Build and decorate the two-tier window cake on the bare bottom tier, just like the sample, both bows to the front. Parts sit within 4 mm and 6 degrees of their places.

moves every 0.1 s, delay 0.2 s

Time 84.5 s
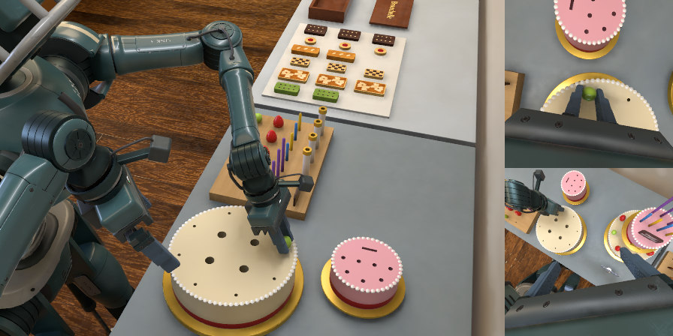C541 R470646381538591518543500410110e416632314 L520718440533594489470500405024e485647516

L500500501500500500510
L500500501500500500509
L500500500
hold
L500495500500500500506
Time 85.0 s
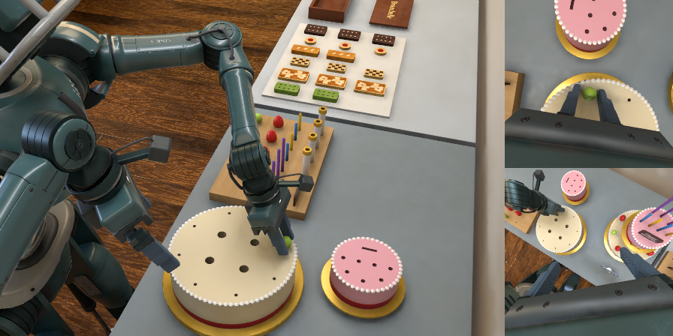C541 R470646381538591518543500410110e416632314 L520719441533594489470500405033e485647517

L500485500
L499474503500499500507
L497466510
L493471522500497500500
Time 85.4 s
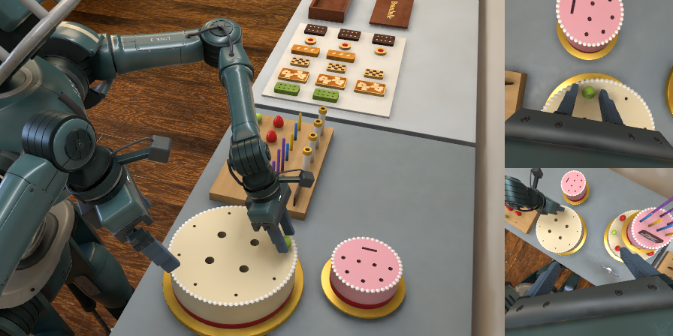C541 R470646381538591518543500410110e416632314 L519714441533594489470500405043e485646517

L489488538500495500500
L486503550500493501500
L485509554500492501500
L484509552500493500500
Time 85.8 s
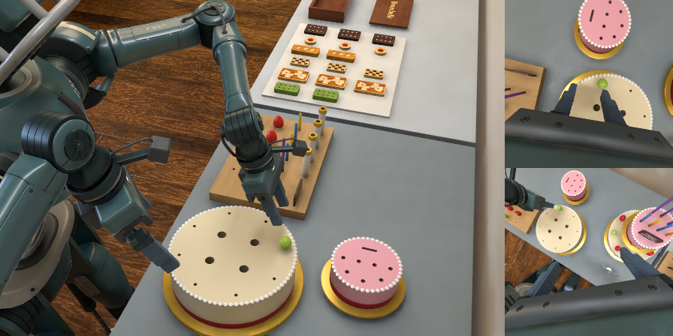C541 R470646381538591518543500410110e416632314 L516706453534594491475500403045e482640527

L484509552501493500500e475501541
L484509553501493501500
L485509553500493501500
L484509552500493500500
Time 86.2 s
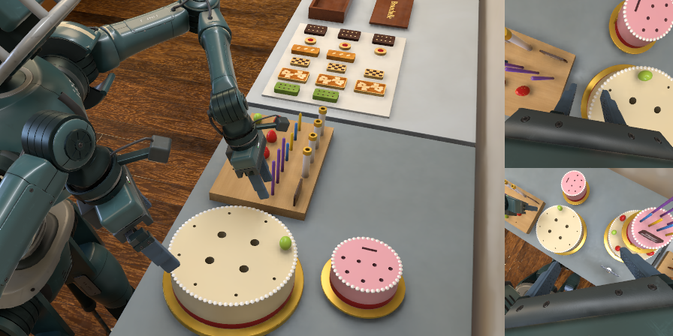C541 R470646381538591518543500410110e416632314 L509709476535594495486500401045e473641546

L484509553501493500500
L485508553501492500500
L485509553500492501500
L484509553500493501500
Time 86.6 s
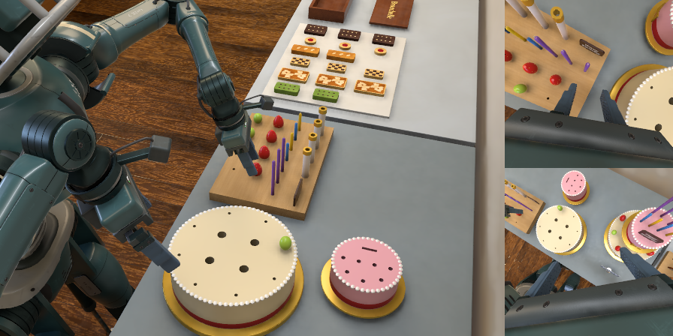C541 R470646381538591518543500410110e416632314 L501713498535594499497500400045e456644564

L484509553501493500500
L484509552501493500500
L485509552501493500500
L490513545500494500500
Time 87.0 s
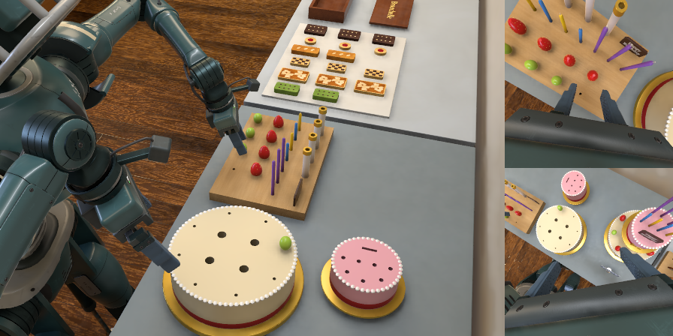C541 R470646381538591518543500410110e416632314 L494717521535594502508500400045e433648576

L498520529500496500500
L503520513
L503511504
hold
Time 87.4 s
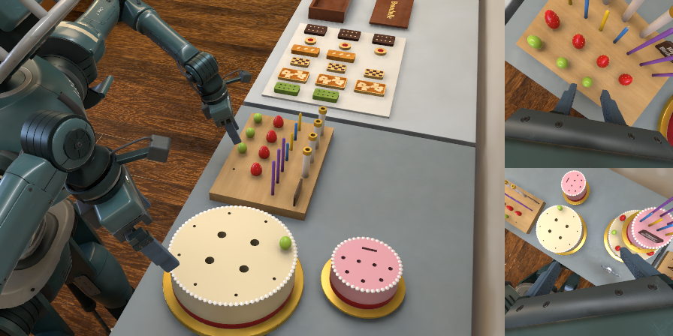C541 R470646381538591518543500410110e416632314 L491724537534594505515500401045e417651579

hold
hold
L500500499
hold
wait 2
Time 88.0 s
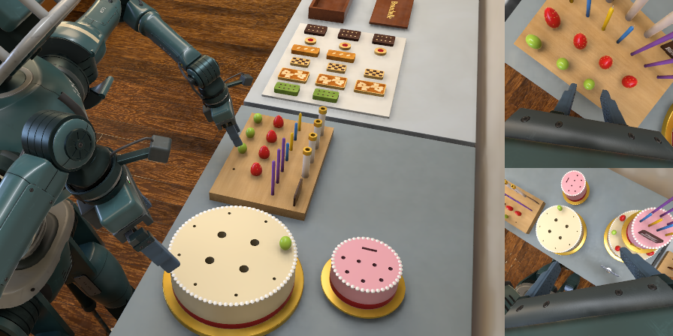C541 R470646381538591518543500410110e416632314 L491725537534594505515500401045e418651579

L502506500
L504512500
L506518500
L507520501
L506518500
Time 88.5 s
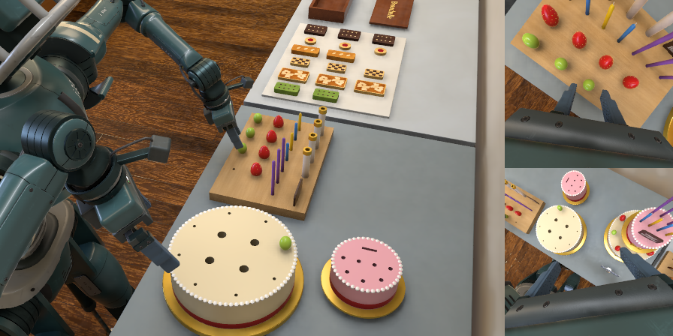C541 R470646381538591518543500410110e416632314 L492728537534594505515500401045e419651579

L505513500
hold
hold
L500500500
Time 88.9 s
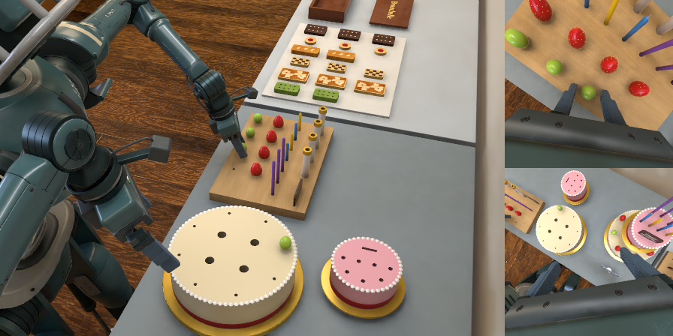C541 R470646381538591518543500410110e416632314 L495735537534594505515500401045e425651578

L500500500500500500476
hold
hold
hold
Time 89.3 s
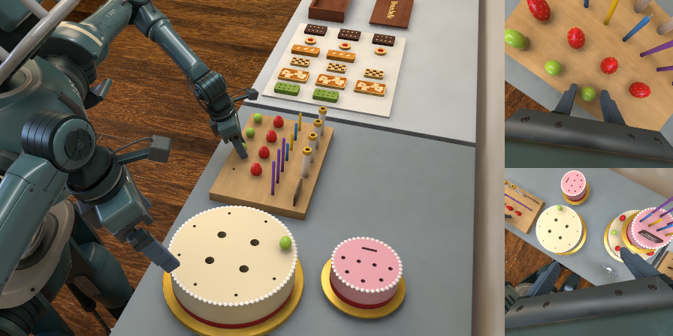C541 R470646381538591518543500410110e416632314 L495735537534594505515500401039e425651578

hold
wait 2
L500500500500499500496
hold
hold
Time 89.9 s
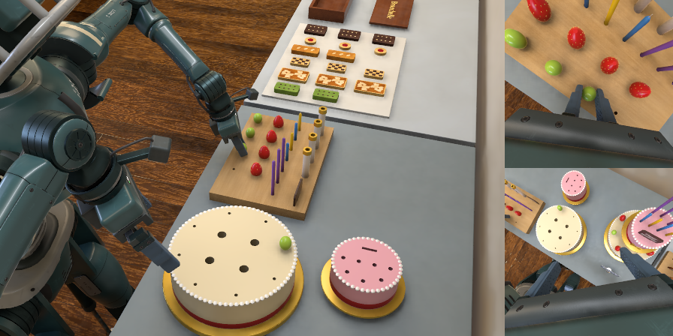C541 R470646381538591518543500410110e416632314 L495735537534594505515500401024e425651578

hold
hold
L500492500
L500482500
L500473499
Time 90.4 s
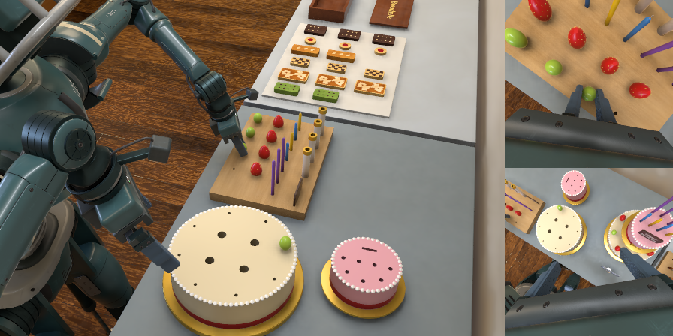C541 R470646381538591518543500410110e416632314 L495735537534594505516500401024e425651578

L500467496
L500462485500502500500
L500462473500504500500
L500472460500506500500
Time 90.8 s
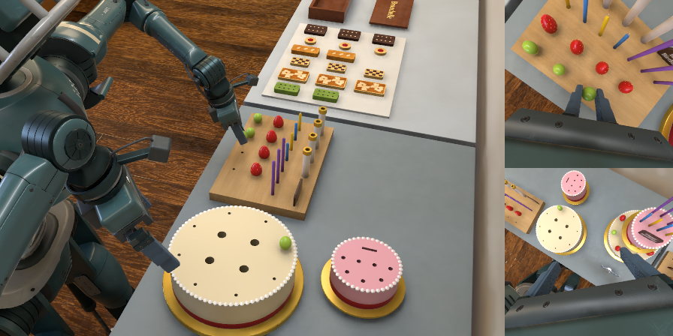C541 R470646381538591518543500410110e416632314 L495723536534594505515500401024e421650579

Re499500500 L500483451500507500500e538490491
L500492447500507500500
L501495446500507500500
L499498444500508501500
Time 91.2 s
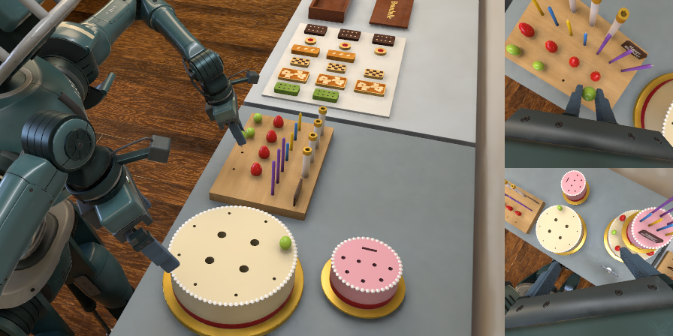C541 R470646381538591518543499410110e416632314 L495712518535594502506500400024e430648577

L499497445500508500500
L499496445499508500500
L500496445499507500500e545492462
L500496446499507500500e541492460
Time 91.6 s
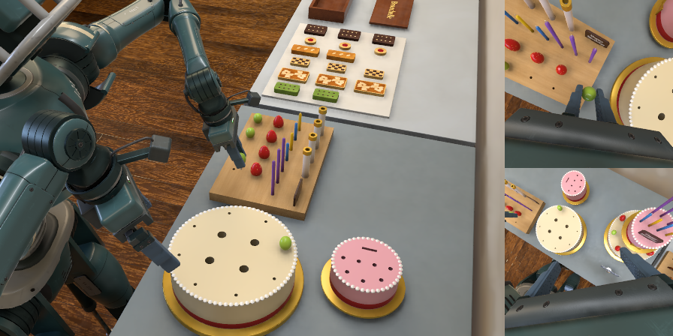C541 R470646381538591518543499410110e416632314 L495711494535594499495501400024e452644566

L499496446499508500500e537494456
L499496446499508500500e533496454
L499497446500508500500e529496453
L500497445500508500500
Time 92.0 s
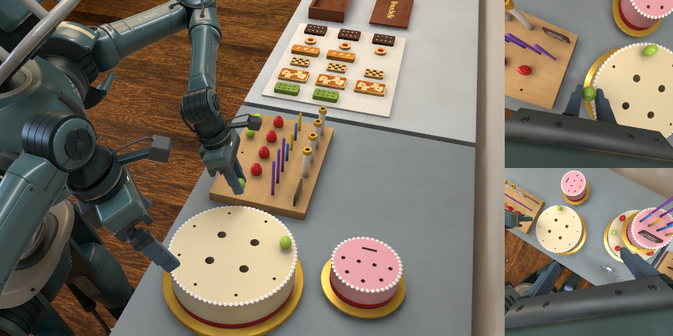C541 R470645381538591518543499410110e416632314 L495709471534594495484500401024e471641549

L500496445499508500500
L499496446499508499500
L499496446500508499500
L499496445500507500500
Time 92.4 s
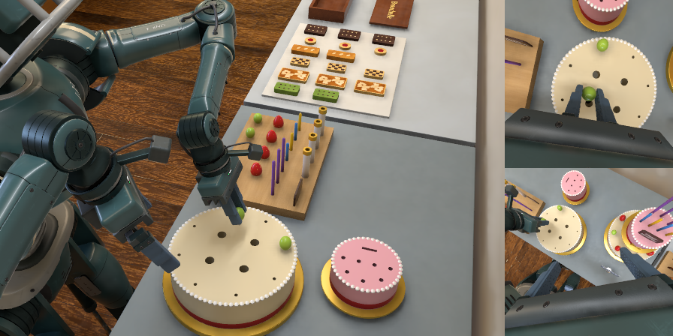C541 R470646381538591518543500410110e416632314 L496707447533594491473500404024e482640527

L499496446499507500500
L499497446499508500500
L499500450499507499500
L499510465499505499500
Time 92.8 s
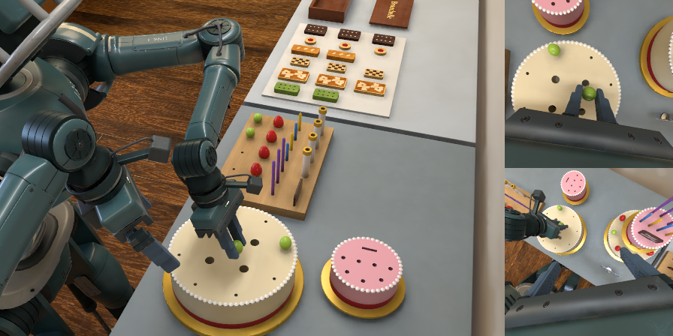C541 R470646381538591518543499410110e416632314 L495706424532594487462500407024e486640506

L500518482499503500500
L501514495
L501505500
hold
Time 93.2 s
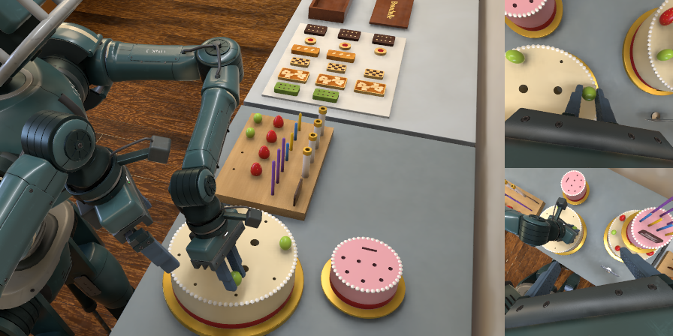C541 R470646381538591518543500410110e416632314 L495711411531594484456500410024e486644492

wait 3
L500500500
hold
hold
L500502500
L499504501
L499505501
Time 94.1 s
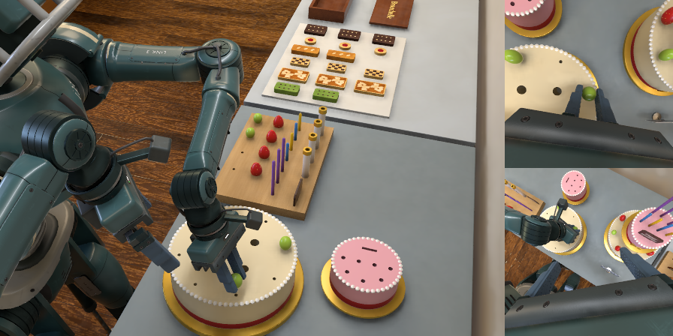C541 R470646381538591518543500410110e416632314 L495711411531594484456499410024e486644492

L500505500
L500505500
L500506500
L500506500
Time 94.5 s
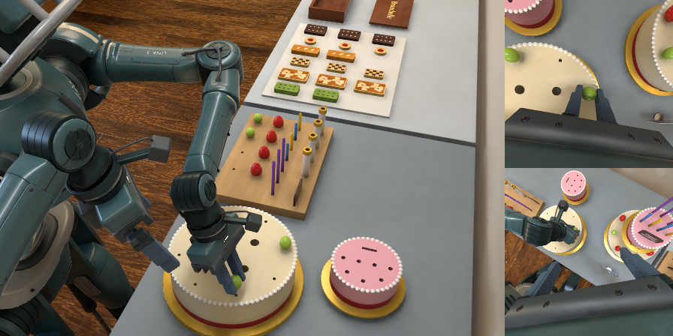C541 R470646381538591518543500410110e416632314 L495713411531594484456499410024e486645492

L500505500
L500505500
L500505500
L500505500
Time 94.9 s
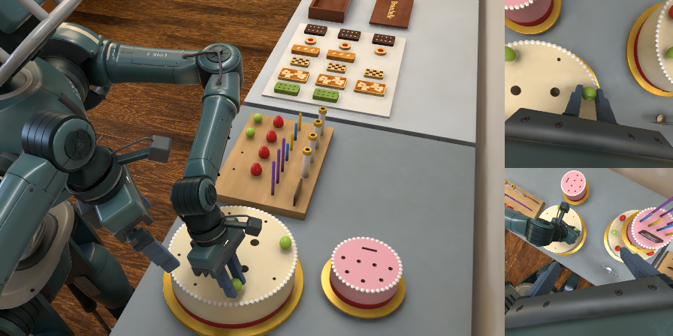C541 R470646381538591518543500410110e416632314 L495715411531594484456499410024e486647492

L500505500
L500505500
L500504500
hold
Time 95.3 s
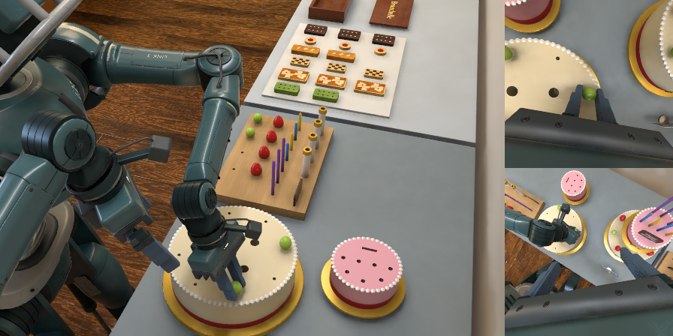C541 R470646381538591518543500410110e416632314 L495718411531594484456499410024e486648491

hold
L500500500500500500510
L500500500500500500509
hold
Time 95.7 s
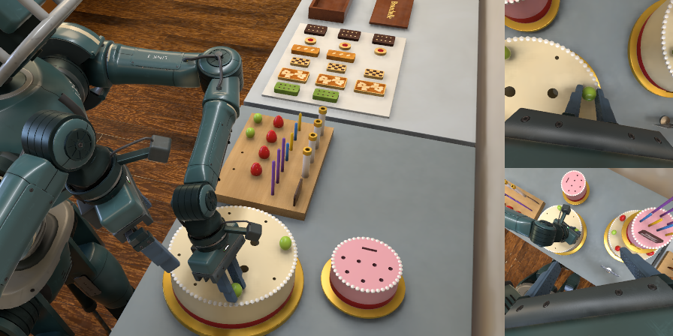C541 R470646381538591518543500410110e416632314 L495719411531594484456499410024e486648491

hold
L500498500500500500506
L500489500
L500478501500500500512
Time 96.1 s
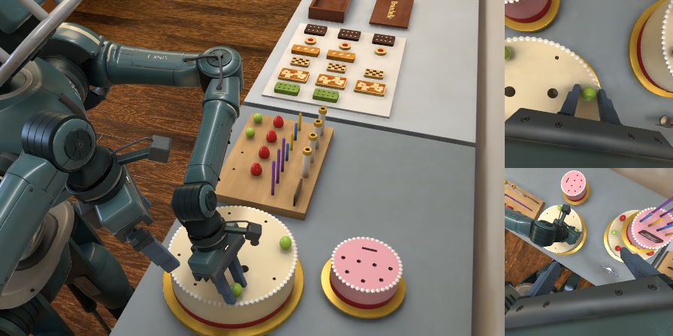C541 R470646381538591518543500410110e416632314 L495719411531594484456499410033e486648491

L500469508500499500500
L501467518500498500500
L502480534500495500500
L503497549501493500500
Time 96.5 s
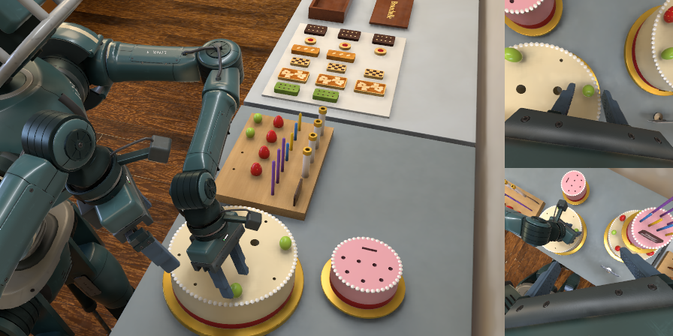C541 R470646381538591518543500410110e416632314 L495710412532594484457499410050e486644493

L502507556501493501500
L502508557500493501500
L502508557500492500500
L503508557501492500500
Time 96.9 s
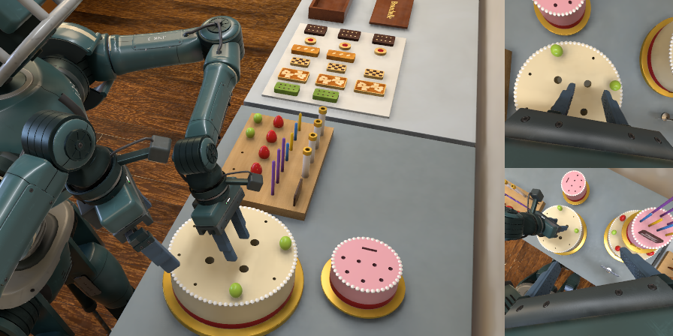C541 R470646381538591518543500410110e416632314 L496706431533594487465500406050e486640511

L503508557501492501500e482499551
L503508557500493500500
L502508557501493500500
L502508557501492500500
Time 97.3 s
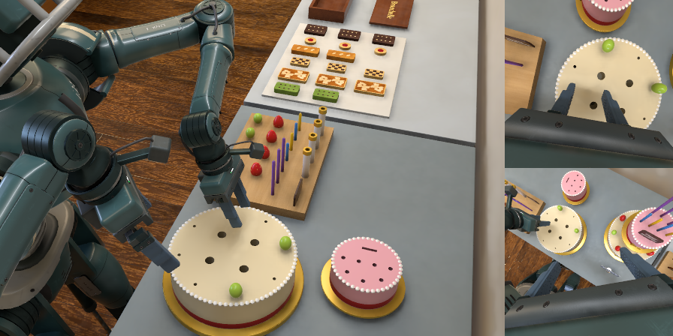C541 R470646381538591518543500410110e416632314 L497710456533594491476499403050e480641533

L503507557501492500500
L502507556501493500500
L502507557501492500500
L503508557500492501500e455505535
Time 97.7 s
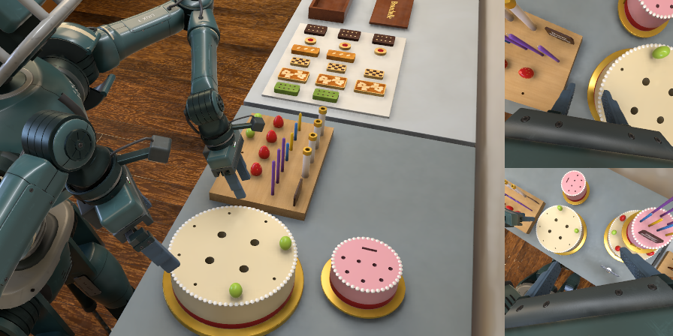C541 R470646381538591518543500410110e416632314 L497713480534594495487500401050e466643554

L503509558500493501500e453504531
L503509555501493500500
L505515539501494500500
L508522521
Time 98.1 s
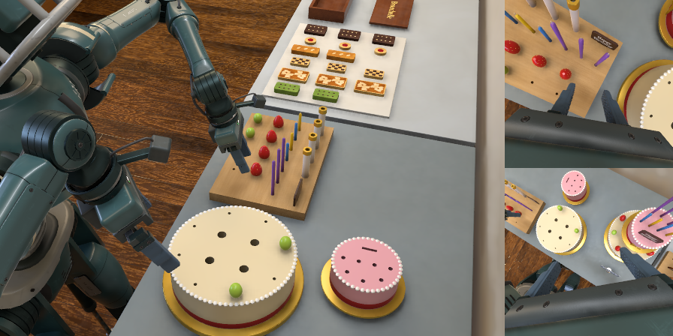C541 R470646381538591518543500410110e416632314 L498716505534594499497499400050e447646570

L506516508
L502506502
hold
L500500500
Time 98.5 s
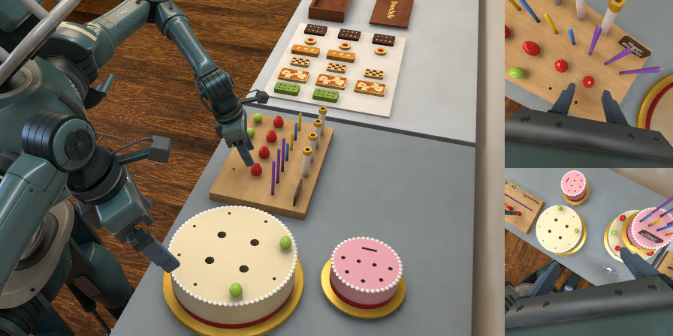C541 R470646381538591518543500410110e416632314 L500723516534594501503500400050e440648573

hold
hold
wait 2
L502507500
L504514500
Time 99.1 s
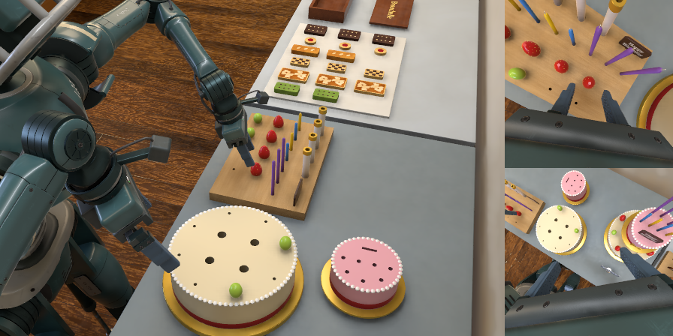C541 R470646381538591518543500410110e416632314 L500723516534594501503500400050e440648573

L507521500
L509524500
L507522500
L505515500
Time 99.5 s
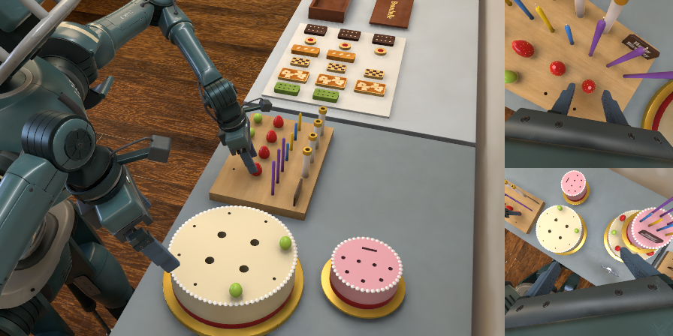C541 R470646381538591518543500410110e416632314 L502730516534594501503500400050e443650572

L503507500
L501502500
hold
L500500500500500500476
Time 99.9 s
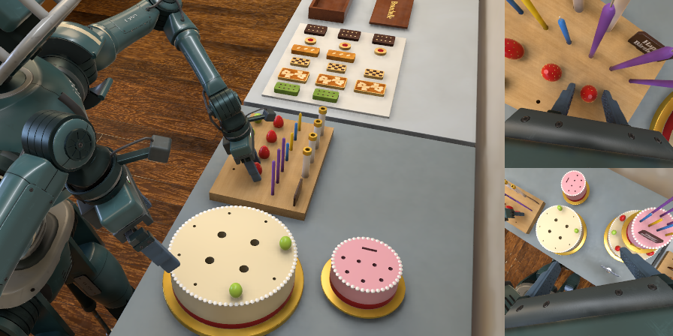C541 R470646381538591518543500410110e416632314 L504736516534594501503500400050e446652570

L500500500
hold
hold
hold
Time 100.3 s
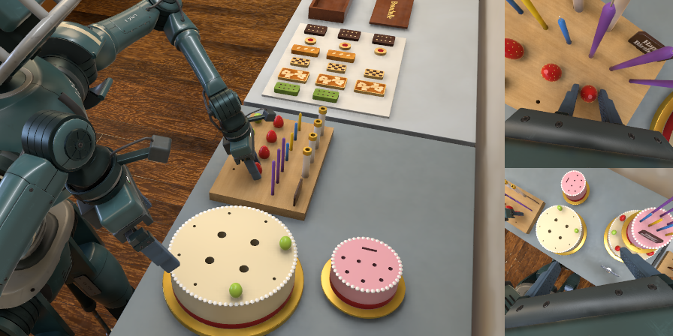C541 R470646381538591518543500410110e416632314 L504736516534594501503500400032e446652570

hold
L500500500500500500495
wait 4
L500491500
L500482500
L500474500
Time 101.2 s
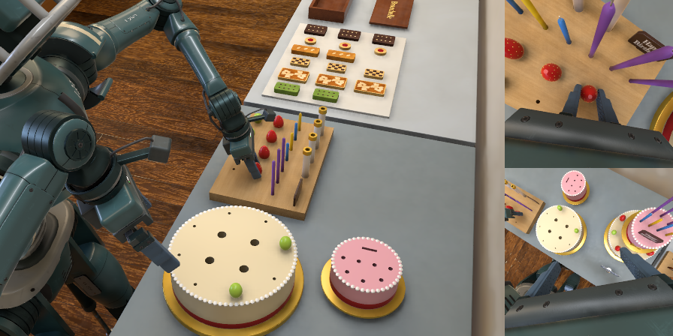C541 R470646381538591518543500410110e416632314 L504736516534594501503500400029e446652570

Re500500500 L500469498e495489503
L501461491500501500500
L502456482500502500500
L503462470500504500500
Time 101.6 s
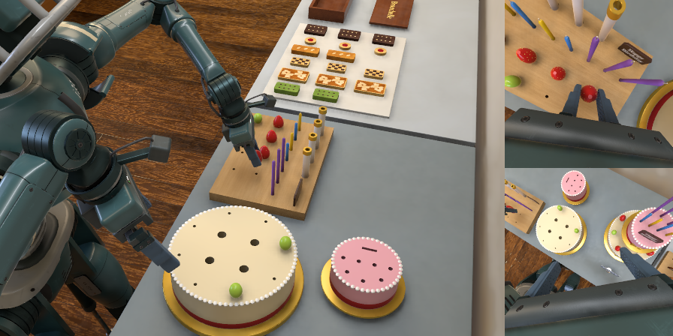C541 R470646381538591518543500410110e416632314 L504723516534594501503500400029e444648572

L504470460500505500500
L504482453500505500500
L504491448500506500500e540488469
L504496447500506500500e539490466
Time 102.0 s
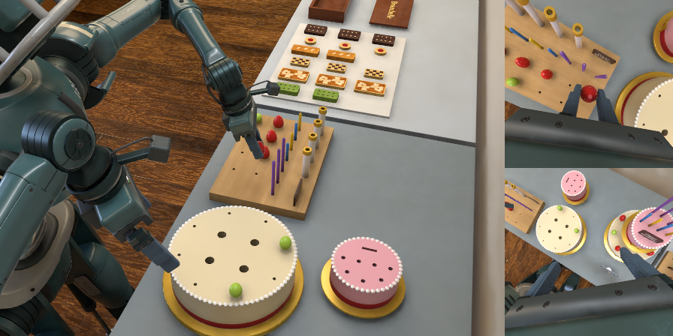C541 R470646381538591518543500410110e416632314 L506708502534594499497500400029e450643568

L505498447500507500500e537491461
L505499447500507500500
L505498447499507500500
L504498447499506500500
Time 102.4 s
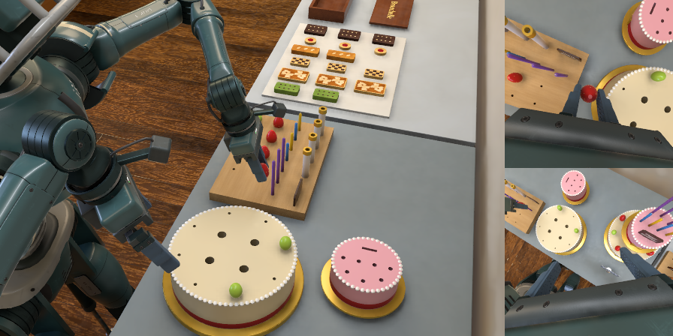C541 R470646381538591518543500410110e416632314 L508707479534594497487501401029e467639553

L504499447499506499500
L504499447500507499500
L504499447500507500500
L504498447499506500500
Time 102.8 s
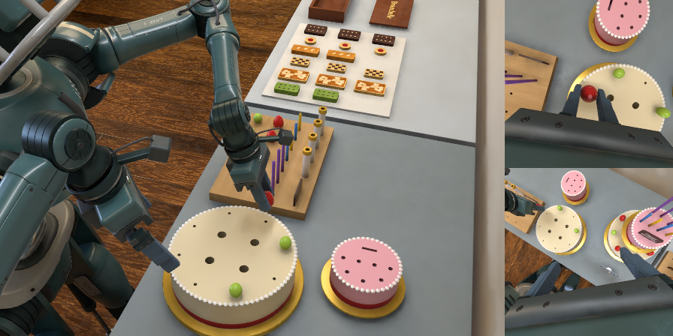C541 R470646381538591518543499410110e416632314 L510706456534594493478501402029e479638534

L504499448499506500500
L504499448499507499500
L504502451500506499500
L503512467500504499500
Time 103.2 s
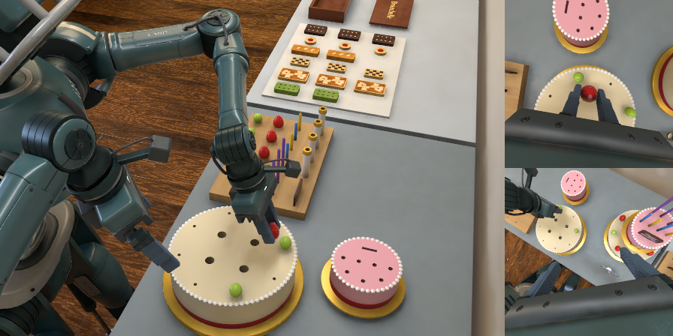C541 R470646381538591518543499410110e416632314 L512705433532594490469500405029e485639514

L501519483
L501514495499501500500
hold
hold
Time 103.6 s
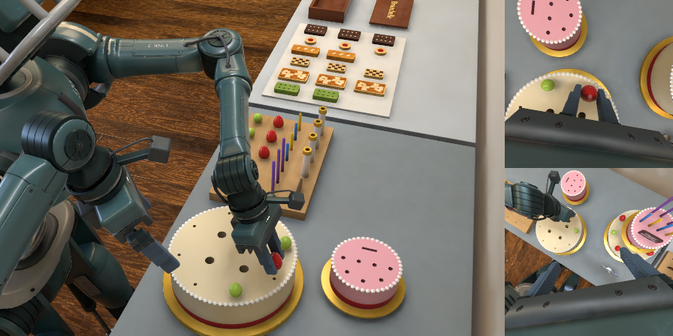C541 R470646381538591518543500410110e416632314 L513711421532594488464501407029e487643500

hold
hold
hold
L500501500
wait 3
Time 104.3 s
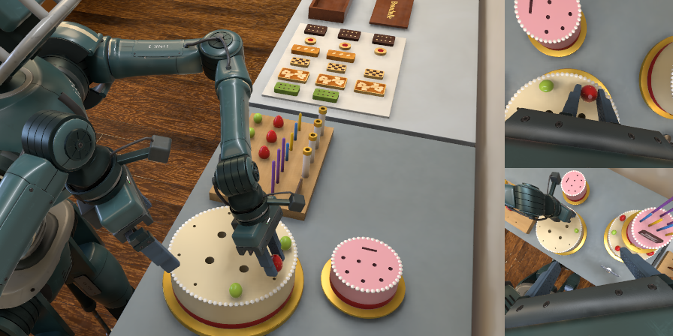C541 R470646381538591518543500410110e416632314 L514711421532594487464500407029e487644500

L500501500
L500503500
L499505500
L499506500e500499497
L500506500
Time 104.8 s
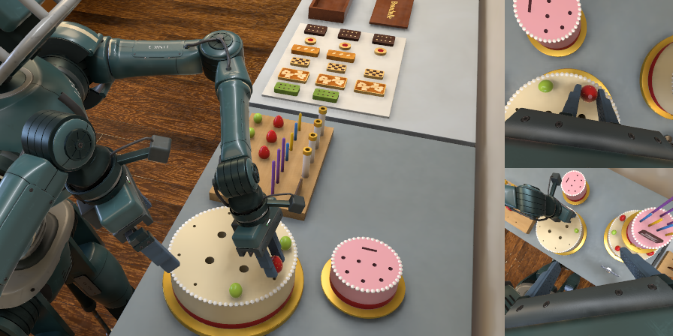C541 R470646381538591518543500410110e416632314 L514712421532594488464500407029e487644500

L501505500
L500505500
L500505500
L500505500
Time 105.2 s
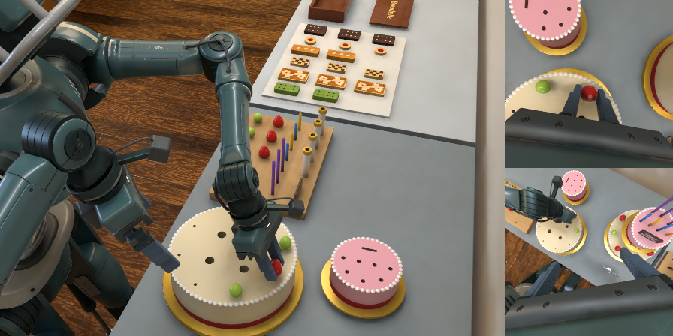C541 R470646381538591518543500410110e416632314 L514715421532594488464500407029e487644499

L500505500
L500505500
L500505500
L500505500
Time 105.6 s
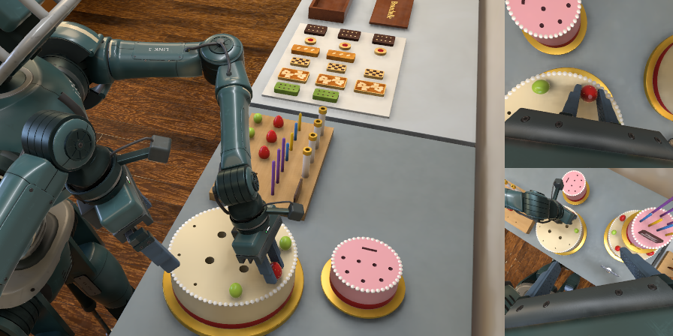C541 R470646381538591518543500410110e416632314 L513717421532594488464500407029e487646499

L500504500
hold
hold
L500500500500500500510
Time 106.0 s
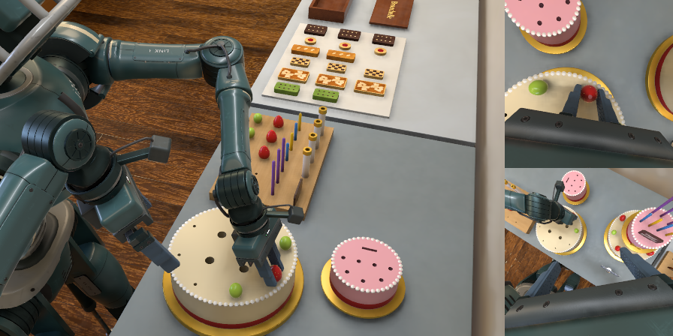C541 R470646381538591518543500410110e416632314 L514719421532594487464500407029e487647499

L500500500500500500509
hold
hold
L499500500500500500506
